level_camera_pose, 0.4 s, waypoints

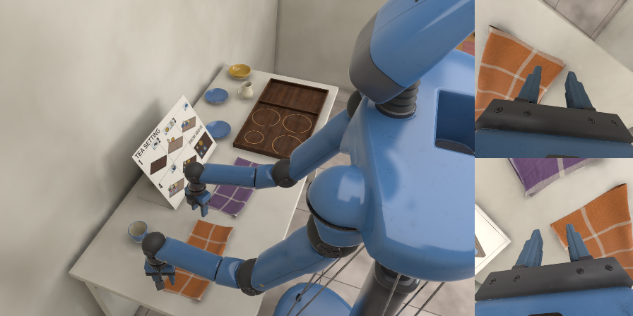R -171 1237 925, -1 100 1, 77 2 -64, 42. L -270 1239 630, 0 100 0, -100 0 0, 42. Base. Camera 1306, -1 72 70, 100 2 0
R457809481499600501577502436042 L432810408500600500400500500042 B500500500

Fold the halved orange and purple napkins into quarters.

R464811485500600501542501409045 L438812406501600500410501457045
